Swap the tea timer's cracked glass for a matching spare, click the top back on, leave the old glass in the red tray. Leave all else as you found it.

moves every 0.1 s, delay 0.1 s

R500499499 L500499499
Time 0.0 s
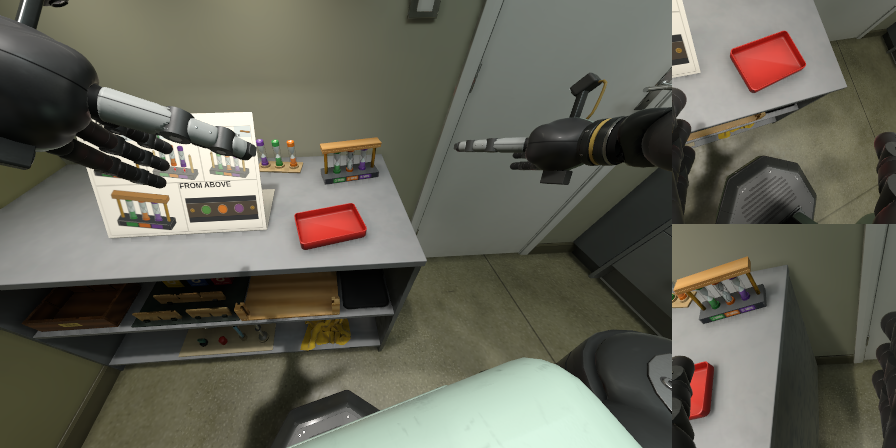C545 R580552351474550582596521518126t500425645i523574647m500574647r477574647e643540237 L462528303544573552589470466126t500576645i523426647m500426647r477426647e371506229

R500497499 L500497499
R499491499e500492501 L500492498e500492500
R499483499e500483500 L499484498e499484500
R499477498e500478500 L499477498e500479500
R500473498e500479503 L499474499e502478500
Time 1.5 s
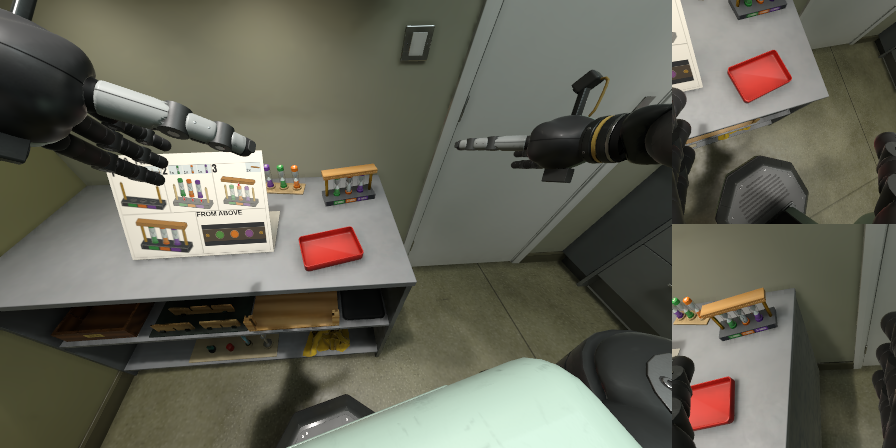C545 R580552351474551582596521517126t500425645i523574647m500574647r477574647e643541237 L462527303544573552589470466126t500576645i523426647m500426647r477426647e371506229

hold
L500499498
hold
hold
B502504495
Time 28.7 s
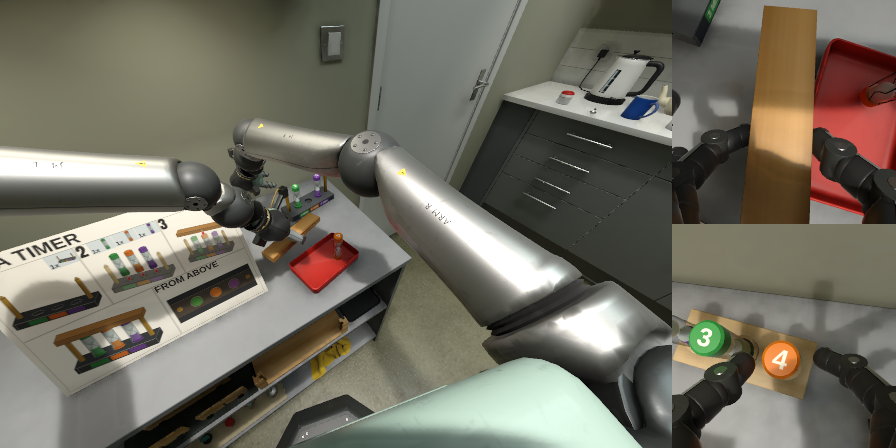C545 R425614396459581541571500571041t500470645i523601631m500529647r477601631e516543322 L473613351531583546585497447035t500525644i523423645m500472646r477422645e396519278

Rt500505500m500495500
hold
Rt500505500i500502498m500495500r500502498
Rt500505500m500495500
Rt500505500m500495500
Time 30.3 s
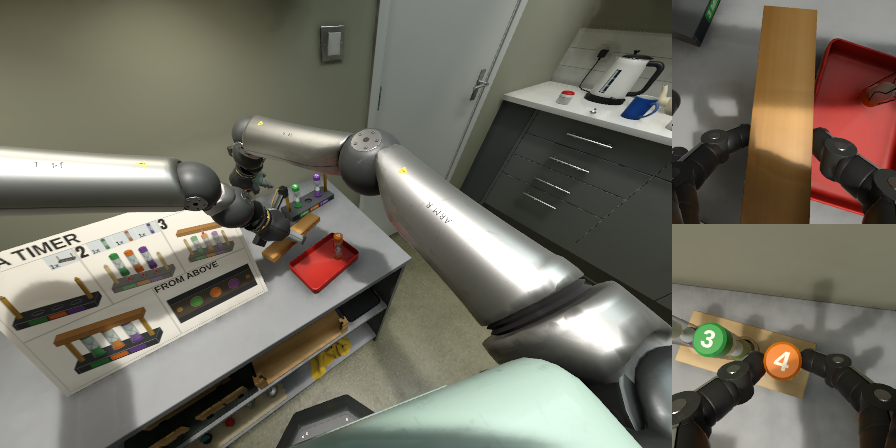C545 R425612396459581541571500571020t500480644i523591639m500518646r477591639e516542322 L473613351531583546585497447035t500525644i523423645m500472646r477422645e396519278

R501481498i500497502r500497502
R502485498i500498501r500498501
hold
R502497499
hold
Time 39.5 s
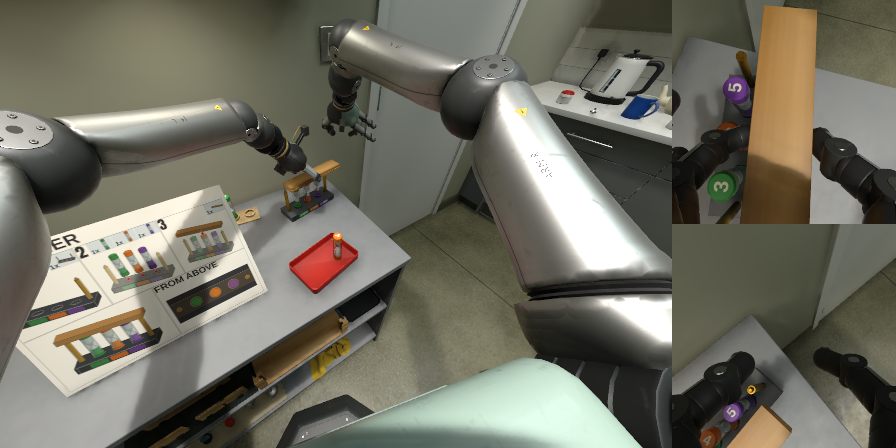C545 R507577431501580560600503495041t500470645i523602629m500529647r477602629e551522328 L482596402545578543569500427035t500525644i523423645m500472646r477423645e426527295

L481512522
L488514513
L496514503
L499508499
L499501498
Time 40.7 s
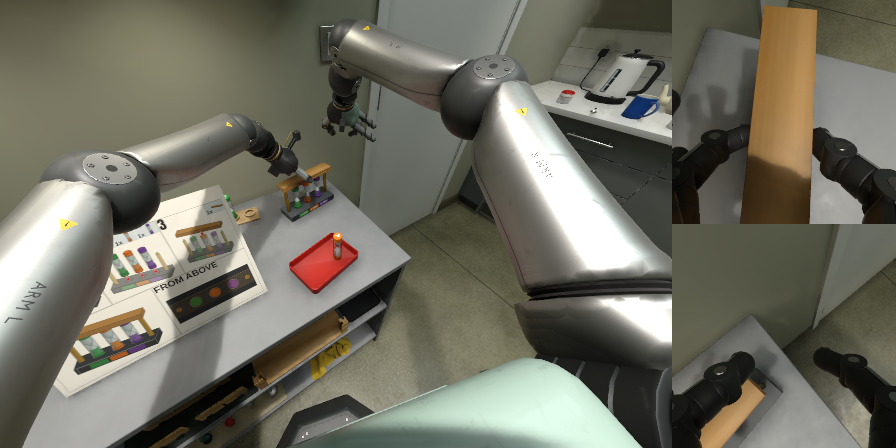C545 R507577431500580560600503495041t500470645i523602629m500529647r477602629e551522328 L476604410546578542568500427035t500525644i523423645m500472646r477423645e434539299

L499499497
hold
hold
L500502498
L500505498
L500506497500500501500
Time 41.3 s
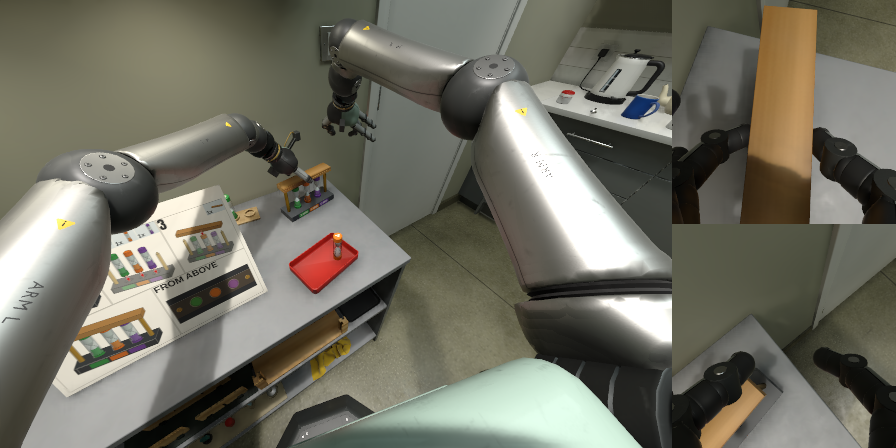C545 R507577431501580560600503495041t500470645i523602629m500529647r477602629e551522328 L475605410546578542568500427035t500525644i523423645m500472646r477423645e434539299

L499505497
L500503497
hold
hold
Lt500477492m500538483
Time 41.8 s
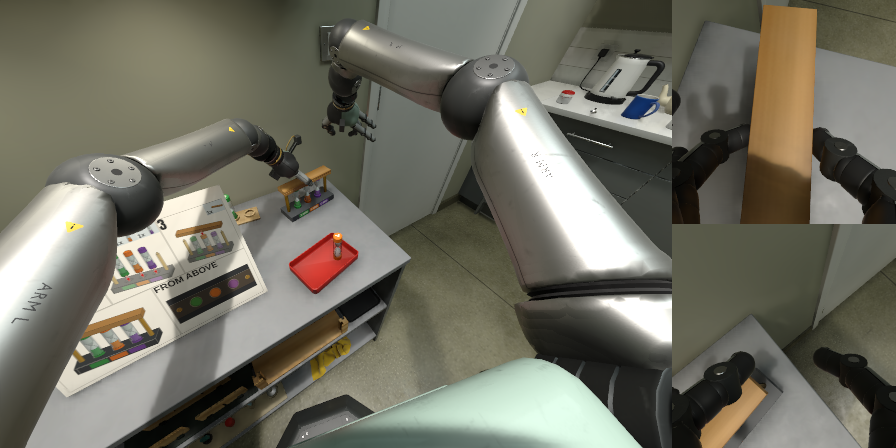C545 R507577431501580560600503495041t500470645i523602629m500529647r477602629e551522328 L476607410545579542568500427038t500526645i523423645m500471646r477423645e434540299

Lt500492498m500514496
Lt500501500m500500501
Lm500499500
L499500498t500501500
hold
Lt500502500m500498500
Lt500509500i500492496m500494500r500492496
Lt500510500i500486492m500493500r500486493
Lt500507500i500486492m500496500r500486492
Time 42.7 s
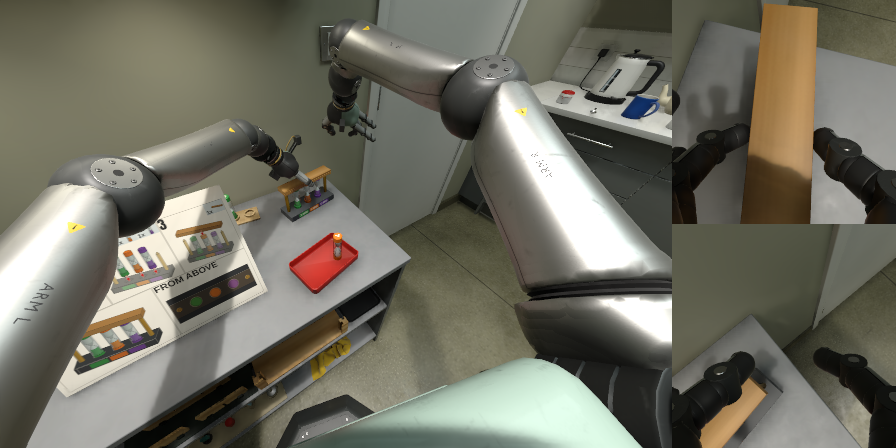C545 R507577431501580560600503495041t500470645i523602629m500529647r477602629e551522328 L475607410545579542568500427044t500530645i523421644m500468646r477421644e434540299

Lt500503500i500487492m500499500r500487491
Li500490493m500501500r500488491
L500497497i500491493
L499492497i500493495
L499486498r500497498
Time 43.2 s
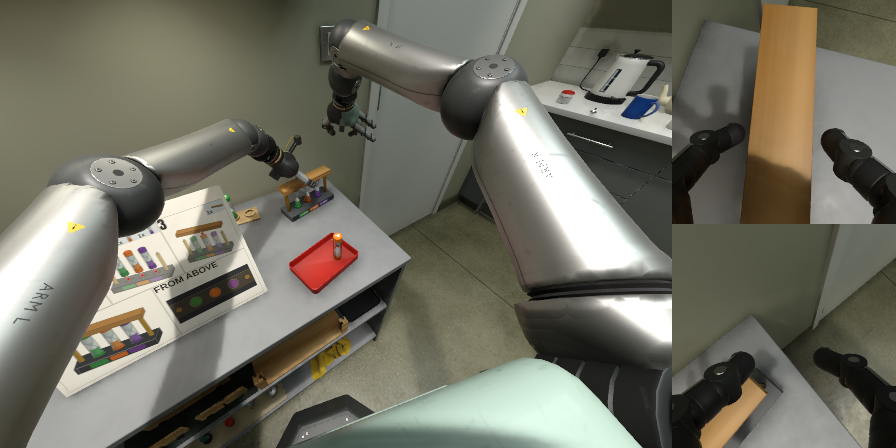C545 R507577431501580560600503495041t500470645i523602629m500529647r477602629e551522328 L476607410545579542568500427054t500536645i523402633m500465646r477400632e434540299

L500484497501500499500
L502485495
L506489490
L511495485
L512500485
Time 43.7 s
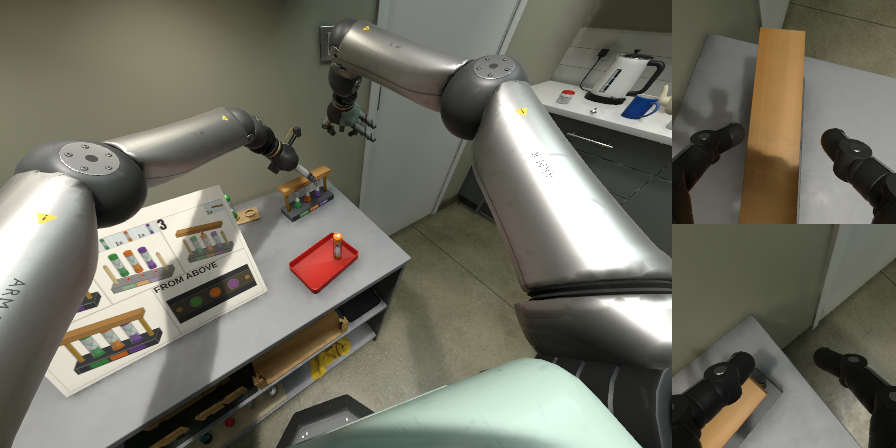C545 R507577431500580560600503495041t500470645i523602629m500529647r477602629e551522328 L477600408546578543568500427054t500536645i523397629m500465646r477397629e431534298

L510503487
L505507492
L502510496
L500513498
L500517497
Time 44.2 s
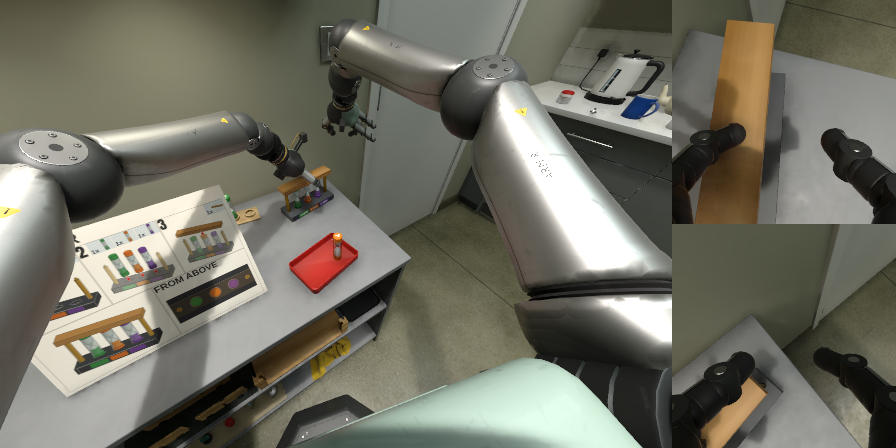C545 R507577431501580560600503495041t500470645i523602629m500529647r477602629e551522328 L481602404545578543568501427053t500536645i523398629m500465646r477397629e428532297

L500518497m500500502
L499516497497500499500
L500506497
L499497497m500500503
R500499499 L497492501
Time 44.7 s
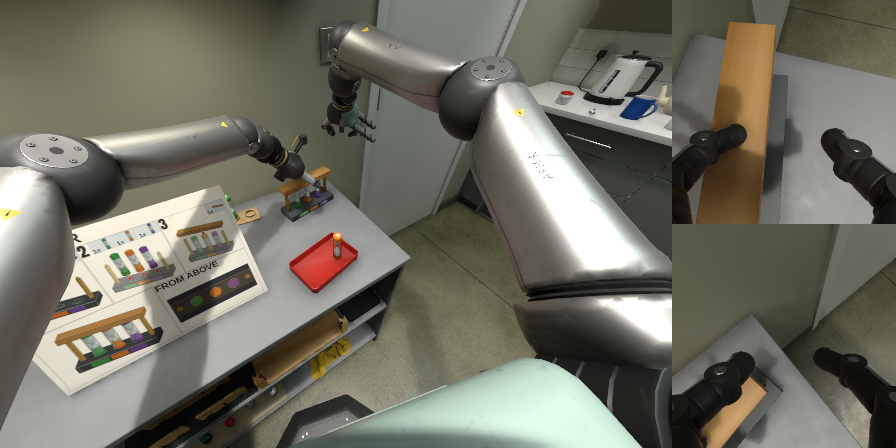C545 R507577431500580560600503495041t500470645i523602629m500529647r477602629e550523329 L481603405545577545568503427053t500536645i523398629m500466645r477397629e427533297

L493490505
L488493510
L485499513m500500499
L489506509
L495511504
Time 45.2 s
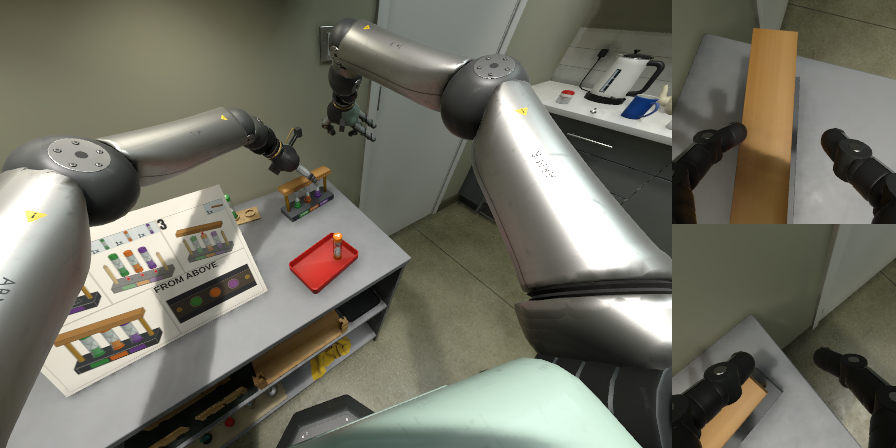C545 R507577431500580560600503495041t500470645i523602629m500529647r477602629e551522328 L477601409546578543568500427053t500536645i523398629m500466647r477397629e432535298

L498512500
L499511498
L499506497
hold
hold
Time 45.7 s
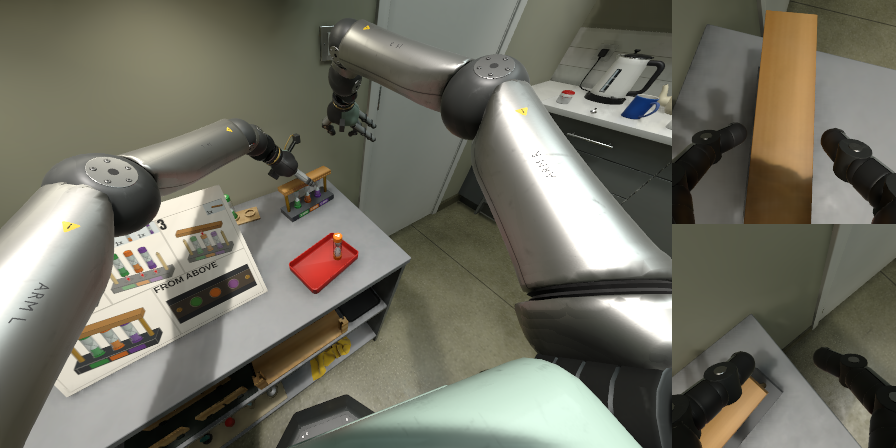C545 R507577431501580560600503495041t500470645i523602629m500529647r477602629e551522328 L475607410546578543568500427053t500536645i523398629m500466647r477397629e433540299

hold
L499501498t500497500m500504500
L499502498t500495500m500505500
Lm500505500
Lt500495500m500505500
Lt500495500m500505500
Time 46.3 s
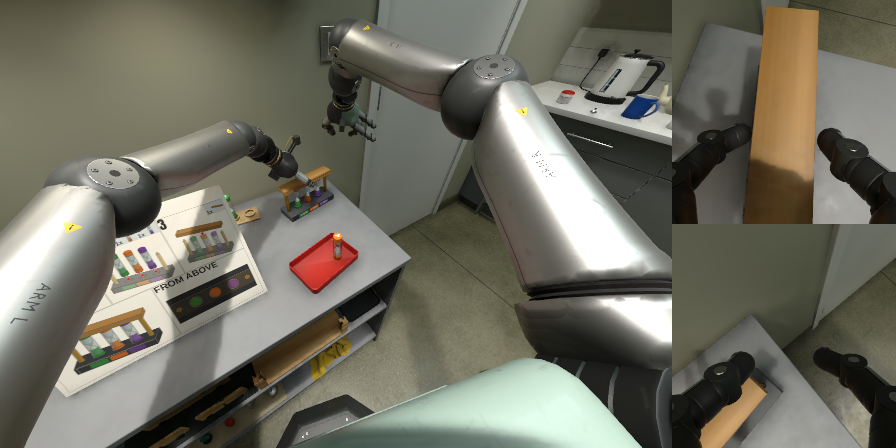C545 R507577431501580560600503495041t500470645i523602629m500529647r477602629e551522328 L475607410546578543568500427045t500533645i523398629m500470647r477397629e433540299

Lt500495500m500505500
Lt500495500m500500499
Lt500495499m500510498
L500498497t500483494i500504503m500528489r500503502
L499496497t500472488i500506505m500544478r500506505
Lt500469486i500506505m500547474r500506505
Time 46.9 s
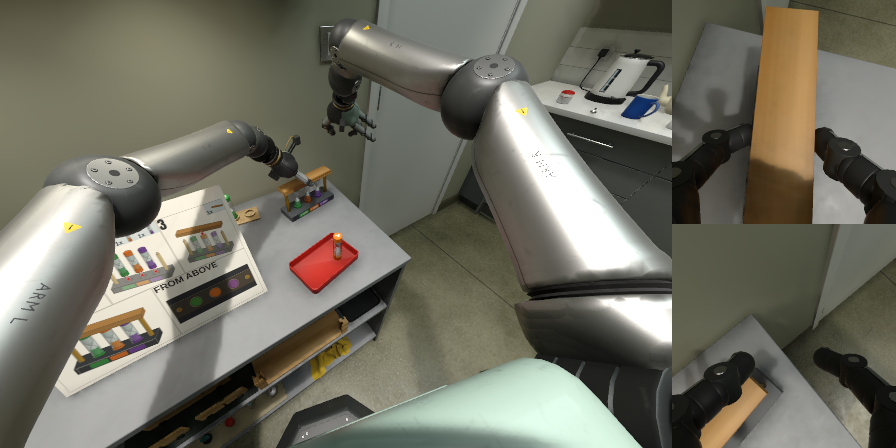C545 R507577431501580560600503495041t500470645i523602629m500529647r477602629e551522328 L475607410546578543568500427037t500528645i523399630m500473647r477399630e433540299

Lt500469486i500506505r500506505
Li500506505r500506505
Li500507505r500507505
Lt500476491i500504503m500537483r500504503
L499498497t500492498i500499499m500514497r500499499
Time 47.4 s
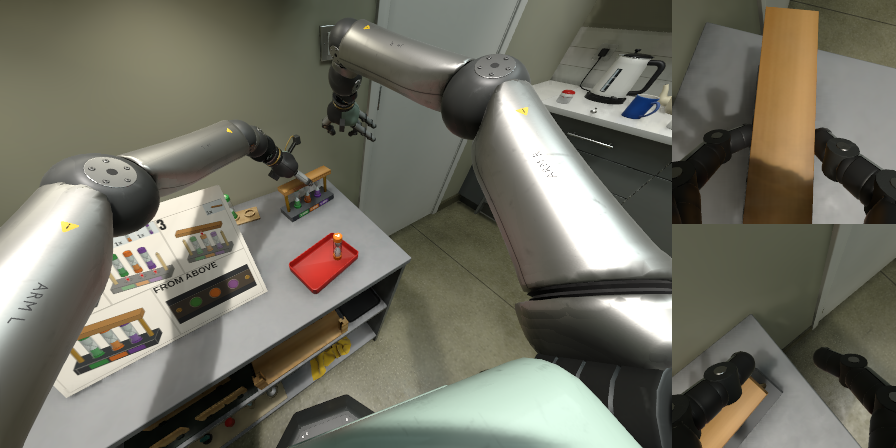C545 R507577430501580560600503495041t500470645i523602629m500529647r477602629e551522328 L475607410546578543568500427035t500527644i523408638m500474646r477408638e433540298

L499499497t500501500i500496497m500500501r500496497
Li500496497m500499500r500496497
hold
Lt500500499m500500499
Lt500502500m500498500
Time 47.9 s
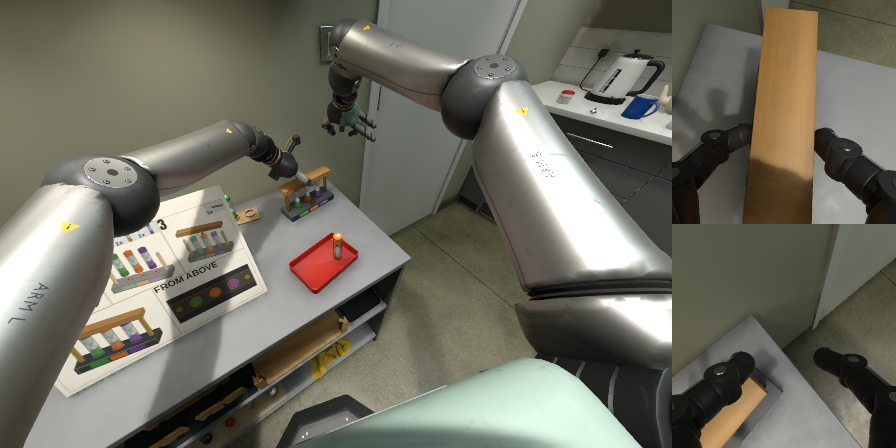C545 R507577431500580560600503495041t500470645i523602629m500529647r477602629e551522328 L475607410546578543568500427040t500529644i523406636m500471647r477405636e433540299

Lt500507500i500497498m500494500r500497498
Lt500512500i500495496m500490499r500495496
Lt500513501i500494495m500489500r500494495
L500497498t500512500i500496496m500489500r500495496
L499486497t500512500i500496496m500489500
L497473496t500511500i500496496m500490500r500498498
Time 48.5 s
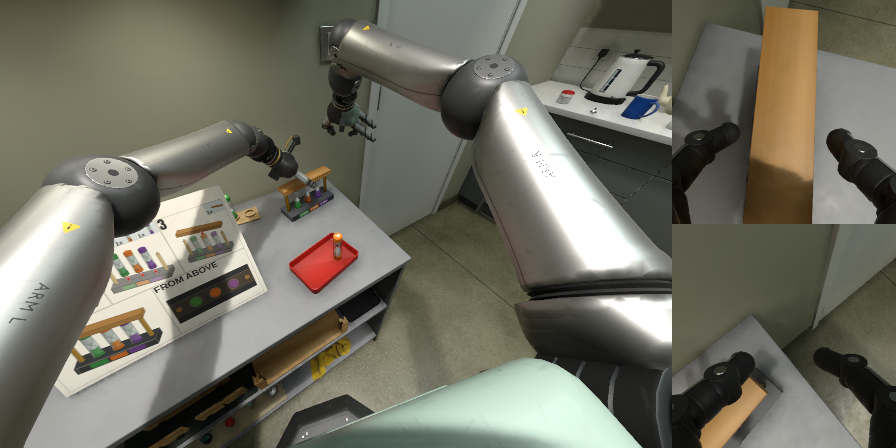C545 R507577431501580560600503495041t500470645i523602629m500529647r477602629e551522328 L475607410546578543568500427065t500542645i523401632m500459647r477399631e433540299

L490464489i500496496
L482461481t500504500r500498498
L477461477m500499500
L476465477r500497497
L481472481i500496496
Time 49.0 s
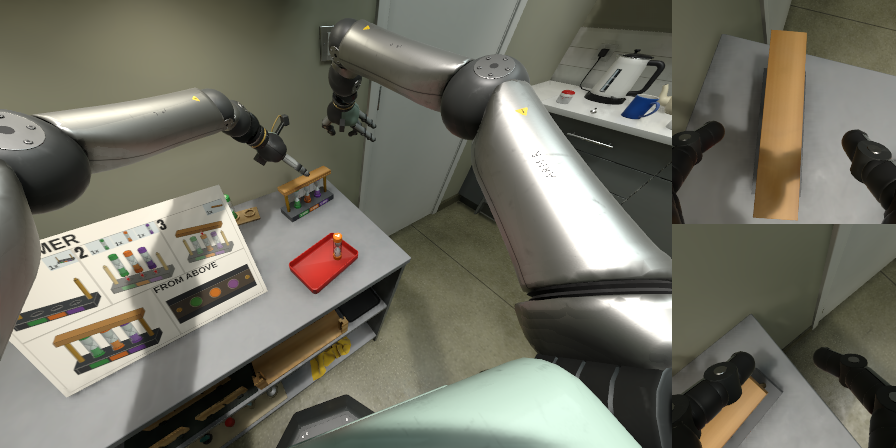C545 R507577431500580560600503495041t500470645i523602629m500529647r477602629e551522328 L469589404546578543568501427084t500551645i523402633m500450647r477400631e422524293

L487479486e487491492
L493489492
Li500496496
hold
hold
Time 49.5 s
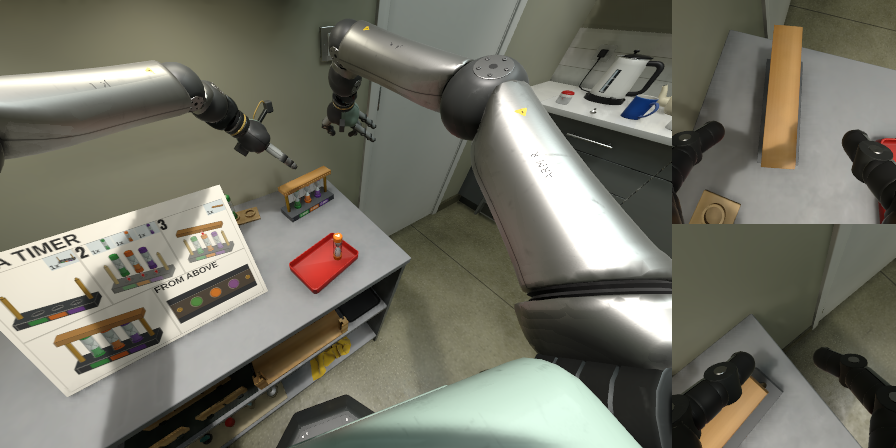C545 R507577431501580560600503495041t500470645i523602629m500529647r477602629e551522328 L462580398546578543568500427084t500552645i523402633m500450647r477400631e414518288

L500499498
Li500496496
hold
Li500494494
hold
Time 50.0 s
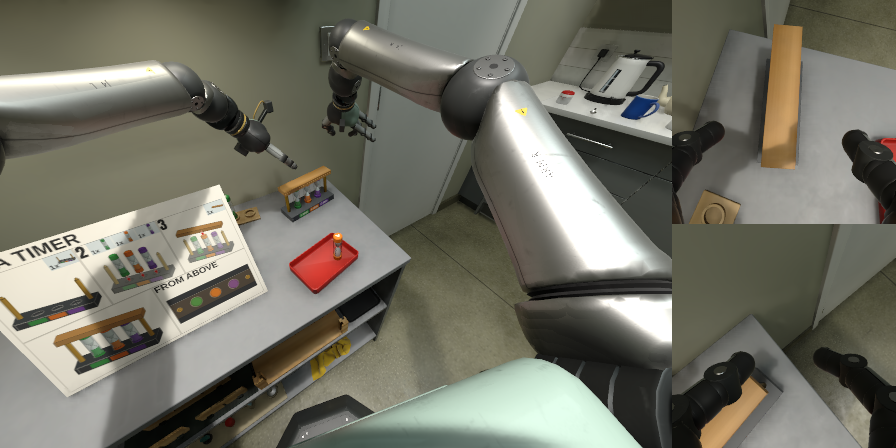C545 R507577431501580560600503495041t500470645i523602629m500529647r477602629e551522328 L462580398546578543568500427084t500552645i523402633m500450647r477400631e414518288

hold
Li500496496
hold
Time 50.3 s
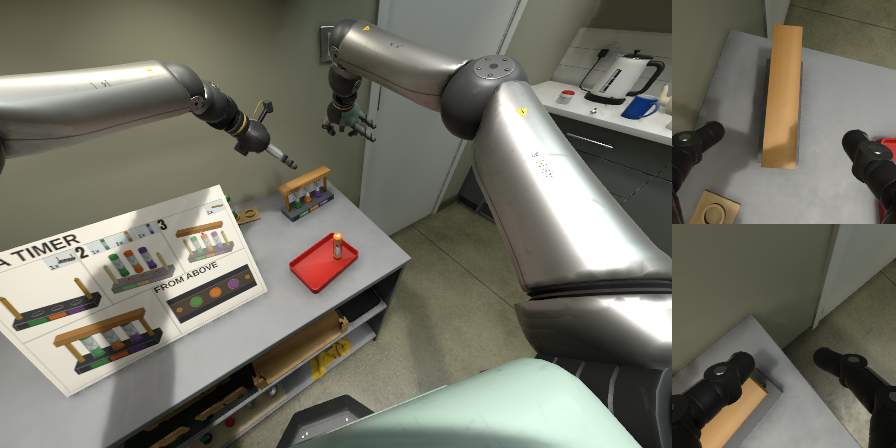C545 R507577431501580560600503495041t500470645i523602629m500529647r477602629e551522328 L462580398546578543568500427084t500552645i523401632m500450647r477400631e414518288

hold
hold
hold
Li500496496
hold
hold
hold
Li500496496
hold
hold
hold
Li500496496
hold
hold
hold
Li500496496
hold
hold
hold
Li500496496
hold
hold
hold
Li500496497
hold
hold
Li500496496
hold
Li500496497
Li500498498
Li500497497
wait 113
done
